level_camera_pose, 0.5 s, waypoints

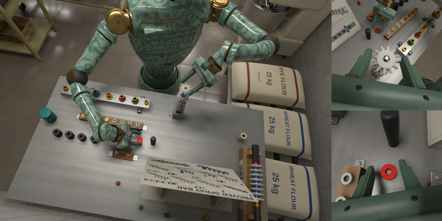R -69 1002 295, 70 71 9, 13 1 -99, 46. L 135 732 441, -65 70 -30, -41 1 91, 55. Base. Camera 1029, 6 91 41, 100 -6 0
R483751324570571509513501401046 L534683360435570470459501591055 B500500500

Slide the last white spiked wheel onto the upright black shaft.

R483753324570571509512501401046 L534692360435570470459501591045
